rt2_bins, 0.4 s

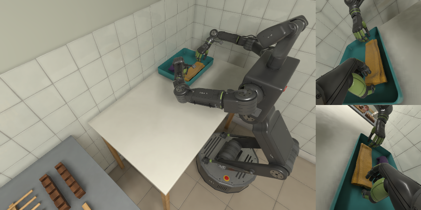R 559 -323 858, 1 4 -100, 28 96 4, 34, tips 15 22 124, 21 71 125, 4 72 125, -12 71 122, -28 73 109. L 557 -62 859, 1 -4 -100, -31 95 -4, 33, tips 15 -23 124, 21 -71 125, 4 -71 126, -13 -71 121, -28 -73 109. Base. Camera -33 850 1722, 47 -47 -75, -75 -66 -6

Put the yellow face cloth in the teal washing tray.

0 119 125 191 128 128 128 144 128 122 128 128 134 128 128 133 128 128 133 128 128 134 128 119 131 192 128 128 128 147 128 133 128 128 123 128 128 124 128 128 123 128 128 123 128 128 128 128
